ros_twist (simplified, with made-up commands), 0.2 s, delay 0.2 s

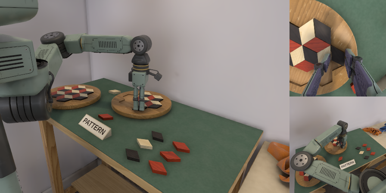R 630 -71 911, 0 0 -100, -88 -47 0, 37. Base. Camera 21 -563 1270, 73 56 -38, 62 -79 3

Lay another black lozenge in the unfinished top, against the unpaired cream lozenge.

twist: {linear: {x: 0.000, y: 0.000, z: 0.015}, angular: {x: 0.00, y: 0.00, z: 0.00}}
gripper: {position: 0.048}
cmd_vel: {linear: {x: 0.000, y: 0.000}, angular: {z: 0.00}}
